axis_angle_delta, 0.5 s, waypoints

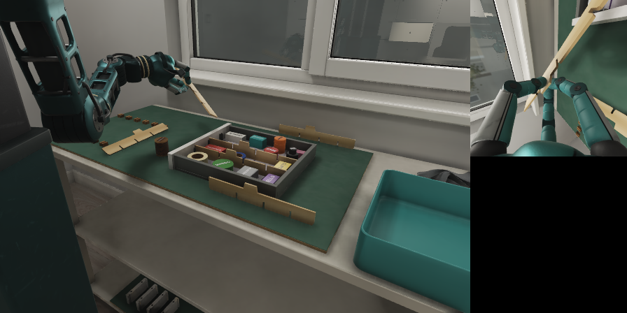R 599 -75 200, 76 -40 -51, -15 66 -74, 0, tips 0 -12 152, 5 3 151, -6 3 152. Base. Camera -342 -352 407, 89 10 -43, 12 -99 1

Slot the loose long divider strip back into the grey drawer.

position: 1.3 -3.6 3.6; rotation: 0.78 -0.44 -0.44 42.3; gripper: 1.6; thumb: 0.0 1.8 -1.2; index: -2.3 -1.3 -1.9; middle: 2.4 -1.4 -2.1
base: 0.0 0.0 0.0
